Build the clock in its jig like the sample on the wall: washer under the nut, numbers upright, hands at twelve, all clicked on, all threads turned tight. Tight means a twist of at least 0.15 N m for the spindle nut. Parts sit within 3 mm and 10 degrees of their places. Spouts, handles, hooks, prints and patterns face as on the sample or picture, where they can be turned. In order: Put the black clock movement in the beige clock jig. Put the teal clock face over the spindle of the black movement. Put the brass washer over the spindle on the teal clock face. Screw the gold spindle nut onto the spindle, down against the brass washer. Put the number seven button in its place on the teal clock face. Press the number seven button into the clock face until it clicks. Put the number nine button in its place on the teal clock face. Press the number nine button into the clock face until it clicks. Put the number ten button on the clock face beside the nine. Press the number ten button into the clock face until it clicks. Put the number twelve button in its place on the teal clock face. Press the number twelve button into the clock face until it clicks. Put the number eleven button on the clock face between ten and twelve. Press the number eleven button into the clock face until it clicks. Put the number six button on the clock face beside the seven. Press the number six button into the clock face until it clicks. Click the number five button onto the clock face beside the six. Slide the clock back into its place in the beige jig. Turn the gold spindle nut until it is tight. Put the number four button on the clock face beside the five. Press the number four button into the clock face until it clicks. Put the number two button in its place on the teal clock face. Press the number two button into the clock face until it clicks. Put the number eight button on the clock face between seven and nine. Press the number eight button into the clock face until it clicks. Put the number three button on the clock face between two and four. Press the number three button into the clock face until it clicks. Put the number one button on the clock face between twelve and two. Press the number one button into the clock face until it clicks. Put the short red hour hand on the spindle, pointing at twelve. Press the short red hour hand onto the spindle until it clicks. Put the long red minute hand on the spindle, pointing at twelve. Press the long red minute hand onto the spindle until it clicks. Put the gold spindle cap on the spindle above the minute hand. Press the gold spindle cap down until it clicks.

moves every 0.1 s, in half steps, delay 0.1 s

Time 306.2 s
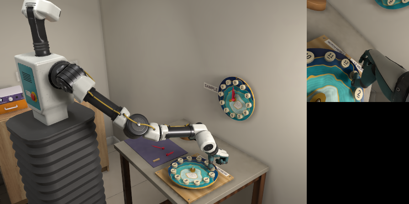C524 R571718546500600499575501566022t517521605i517572608m506544574r490540566l478539559e479646523

R493492502t500504501i500495500
R495480503i500497500
R490472505502504499500t500503500
R483466509501510498500t500498500
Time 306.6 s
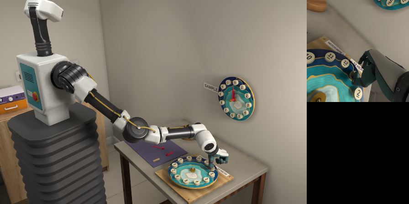C524 R571715546500600500576500565015t517525606i517567608m506544574r490540566l478539559e476647518

R467474519500520500500t501501499i501496498m500500499r500500499
R453484530500532500500t501502500i500499500m500499500r500500501
R440496540500542500500t501504499i501496498m500500499r500500499
R429500547500550500500t500502501i500502501m500500501r500500501
